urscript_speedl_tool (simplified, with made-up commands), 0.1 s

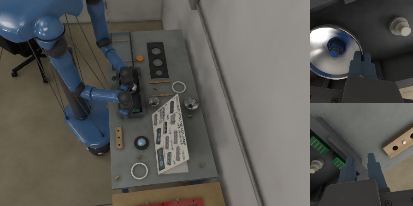R -98 1475 776, 1 100 0, -38 0 -92, 23. L -113 1525 991, -1 100 0, -39 0 -92, 3. Base. Camera 1587, 5 86 51, 100 -6 0

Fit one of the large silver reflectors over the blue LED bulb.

right: speedl(in_tool([0.000, 0.000, 0.000, 0.00, 0.00, 0.00]), a=5)
right: rq_move(192)
left: speedl(in_tool([0.000, 0.000, 0.000, 0.00, 0.00, 0.00]), a=5)
left: rq_move(216)
set_base([0.000, 0.000, 0.00])
